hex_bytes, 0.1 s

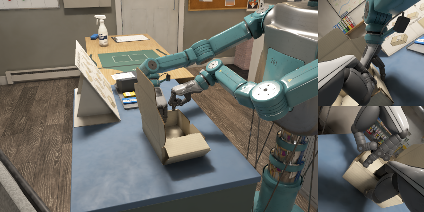R 7 549 954, 2 100 -5, 29 -5 -95, 7, tips 15 37 123, 21 58 126, 4 59 124. L 61 496 964, -31 95 5, 90 28 34, 0, tips 21 -44 81, 17 -48 124, 6 -43 75. Base. Camera 1430, 0 45 89, 100 0 0

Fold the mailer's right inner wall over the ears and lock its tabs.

800800800800800800FFF7FE7E280480481A803800800800800800800800800800FFF800800800800800800800800800800800800
